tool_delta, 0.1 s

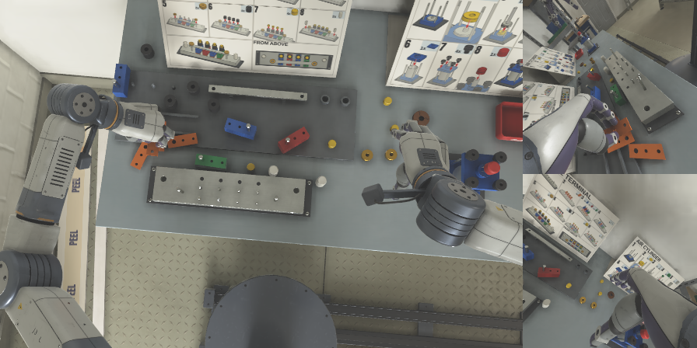R 261 814 149, 0 100 0, 8 0 100, 96, tips 15 -12 123, 21 106 124, 4 106 125, -13 107 122, -28 104 102. L -226 987 232, 0 100 0, -100 0 7, 11, tips 15 -33 124, 23 -57 125, 6 -61 125, -10 -42 57, -22 -41 52. Camera 1078, 1 99 16, 100 -1 0

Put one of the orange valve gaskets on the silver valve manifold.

R500500500t500500500i500500500m500500500r500500500l500500500 L534445490501501498489t501496499i499501500m500503499r500500500l500500500
